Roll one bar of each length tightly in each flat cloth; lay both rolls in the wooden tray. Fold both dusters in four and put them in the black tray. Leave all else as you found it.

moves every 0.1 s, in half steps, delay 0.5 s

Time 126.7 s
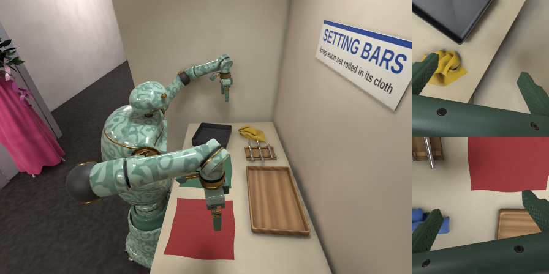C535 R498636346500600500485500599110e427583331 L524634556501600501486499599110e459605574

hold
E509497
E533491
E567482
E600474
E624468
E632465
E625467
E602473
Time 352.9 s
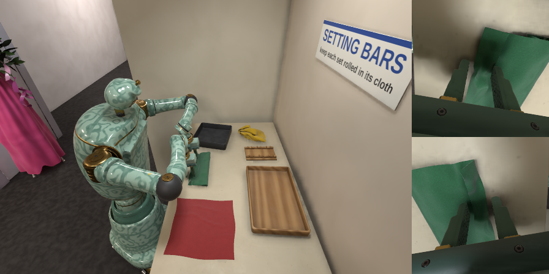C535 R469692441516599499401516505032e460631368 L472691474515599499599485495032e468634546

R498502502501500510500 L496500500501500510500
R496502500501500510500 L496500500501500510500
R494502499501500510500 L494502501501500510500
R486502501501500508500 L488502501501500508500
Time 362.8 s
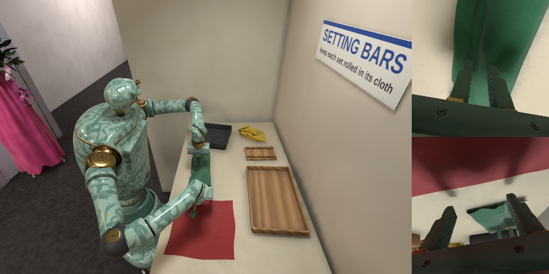C535 R485687408503579562400499506070e424646331 L480686457494600500600506494022e472632528

L484514497
L486516499
L490518501
L496518502
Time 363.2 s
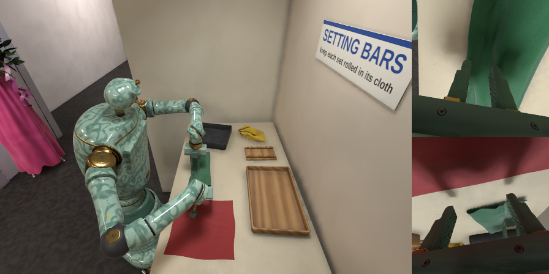C535 R485687408503579562400499506070e424646331 L475687456490600501599510494026e472633527

L498512500
hold
hold
hold
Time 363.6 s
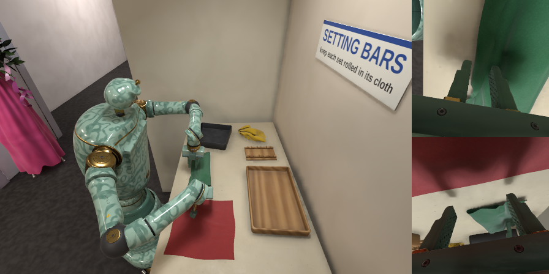C535 R485687408503579562400499506070e424646331 L472690455490599501599510494026e472636527

hold
L500500500
L498502500
hold
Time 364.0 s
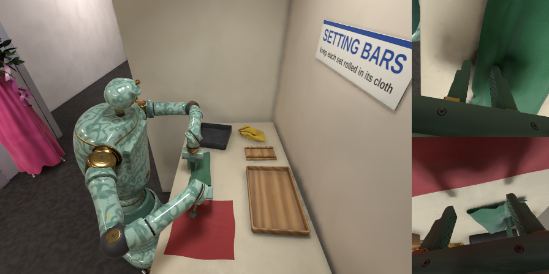C535 R485687408503579562400499506070e424646331 L471692455489599501599511494026e472637527

L496502502
L494502501
L490502501
L488500501
L488500501
L488500501
L488500501
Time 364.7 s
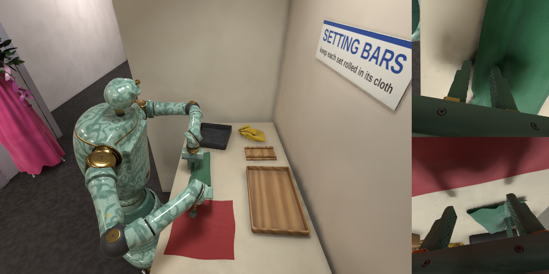C535 R485687408503579562400499506070e424646331 L471693455490599500599510495026e472637527

L488500501
L490500501
L490500501
L490500501
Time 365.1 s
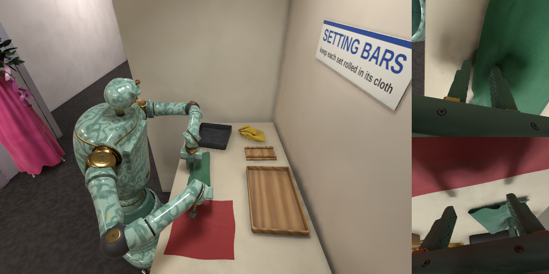C535 R485687408503579562400499506070e424646331 L469693455490599500599510494026e472638527

L488500501
L488500501
L490500501
L490500501
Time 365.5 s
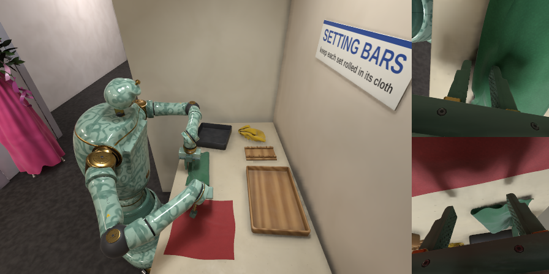C535 R485687408503579562400499506070e424646331 L467693455490599500599510495026e472638527

L490500501
L490500501
L490500501
L490500501
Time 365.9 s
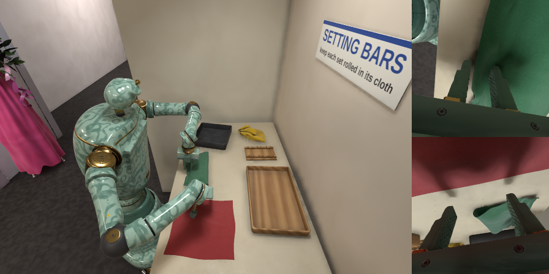C535 R485687408503579562400499506070e424646331 L465693455490599500599510495026e472638527

hold
hold
hold
hold
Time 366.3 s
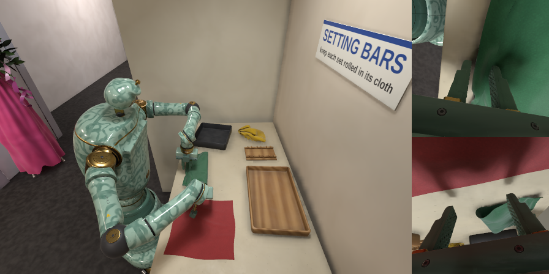C535 R485687408503579562400499506070e424646331 L463693456490599500599510494026e472639528

hold
hold
hold
hold
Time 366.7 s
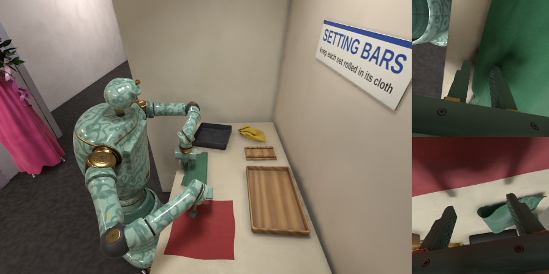C535 R485687408503579562400499506070e424646331 L462693456490599500599510495026e472639528

hold
hold
hold
hold
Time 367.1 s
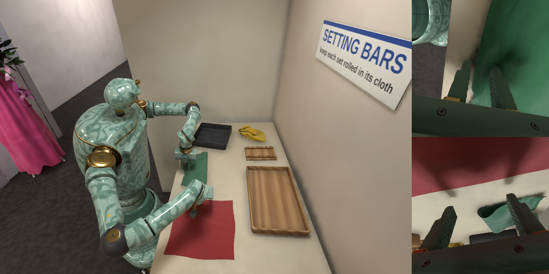C535 R485687408503579562400499506070e424646331 L462693456490599500599510495026e472639528

hold
hold
R498498502498500500496 L500498502
R497498510492500501500 L502484502
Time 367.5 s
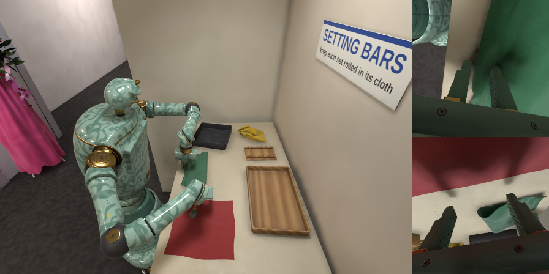C535 R485687408503579562400499506070e424646331 L462693456490599500599510494026e472639528

R496496520484500501496 L505470507
R496494526480500500500 L513472517500500496500
R494492526480500502496 L517480530501500494500
R494494526482500502500 L521488534501500494500
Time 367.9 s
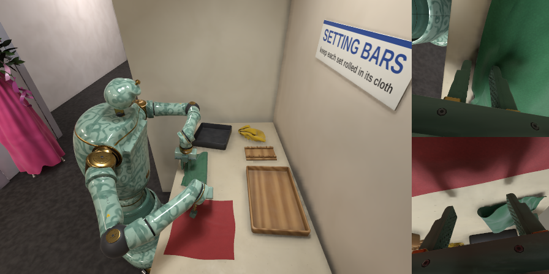C535 R485687408503579562400499506070e424646331 L462693456490599500599510494026e472639528

R494494526480500502496 L521490534499500492500
R494496526480498502500 L521490534499500492500
R494496526480498500497 L523490536501500492500
R493498528480500500500 L523492536501500494500
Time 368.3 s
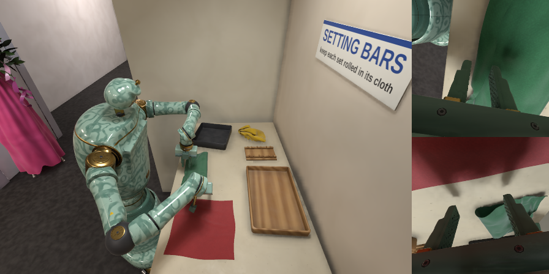C535 R484686411503584554400500506062e428645333 L464688457491600501599509494026e472636529

R493498530480500502497 L523494534501500494500
R493500530480500502500 L523496534
R493500530480500502500 L523498534
R491500529480500502500 L523500532
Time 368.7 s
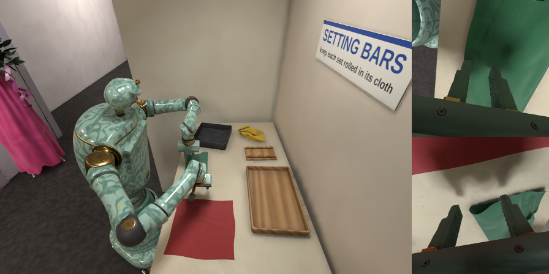C535 R483685416502591541400499506054e436642338 L468686465496600500600504494026e471633537

R491500529480500502495 L525502532
R491500529480498500500 L525504534
R493500532480498500497 L525504534
R493498532480500502500 L523502534
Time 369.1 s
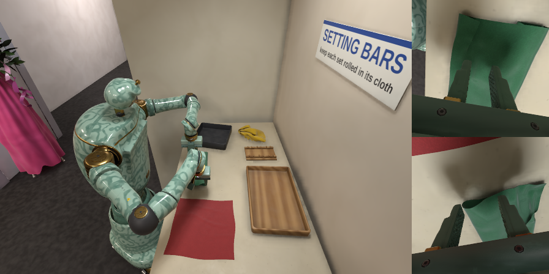C535 R482685422501596527400499506048e444639345 L473685472500600500600500494026e469631544

R493498528482500502500 L521502530
R494498518490500501500 L514500519
R497500506496500500500
hold
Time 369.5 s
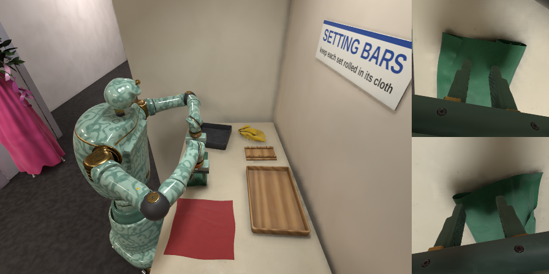C535 R480686429500599511400500505040e454633357 L479686480500600500600500494026e466630552

hold
hold
R498504500 L500504500
R496508500 L500508500
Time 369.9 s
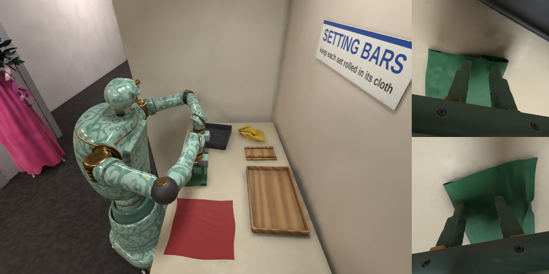C535 R479686434499600500400499506040e458629364 L483686485500600500600500494026e464630555

R496510500 L500510500
R498510500 L502510500
R498510500 L502510500
R498510500 L500508500
